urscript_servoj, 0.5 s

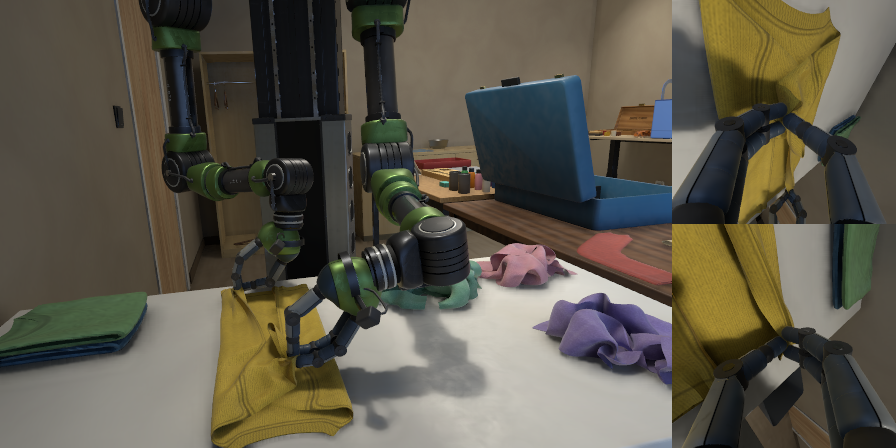R joints -62 -10 107 -6 -97 132, 277 -42 837, 27 -65 -71, 19 -68 71, 0, tips 0 -6 144, 12 6 146, -12 5 146. L joints 16 5 79 80 -85 89, 530 146 846, 17 -62 -77, 33 -70 64, 0, tips 0 7 144, 12 -5 145, -12 -5 146. Torso joints 678. Base. Camera 1034 303 1149, -95 -19 -24, -18 98 -4
servoj([-1.0772, -0.1823, 1.8655, -0.1073, -1.6950, 2.3091]) # right
rq_move(255) # right
set_thumb([0.000, -0.006, 0.144]) # right
set_index([0.012, 0.006, 0.146]) # right
set_middle([-0.012, 0.005, 0.146]) # right
servoj([0.2830, 0.0806, 1.3750, 1.4021, -1.4784, 1.5571]) # left
rq_move(255) # left
set_thumb([0.000, 0.007, 0.144]) # left
set_index([0.012, -0.005, 0.145]) # left
set_middle([-0.012, -0.005, 0.146]) # left
set_torso([0.678])
set_base([0.000, 0.000, 0.0000])

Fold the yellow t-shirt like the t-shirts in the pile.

servoj([-1.0784, -0.1819, 1.8642, -0.1073, -1.6940, 2.3105]) # right
rq_move(213) # right
set_thumb([0.000, -0.020, 0.146]) # right
set_index([0.012, 0.018, 0.146]) # right
set_middle([-0.012, 0.018, 0.147]) # right
servoj([0.2820, 0.0816, 1.3681, 1.4026, -1.4762, 1.5516]) # left
rq_move(209) # left
set_thumb([0.000, 0.021, 0.146]) # left
set_index([0.012, -0.019, 0.146]) # left
set_middle([-0.012, -0.019, 0.147]) # left
set_base([0.000, 0.000, 0.0001])
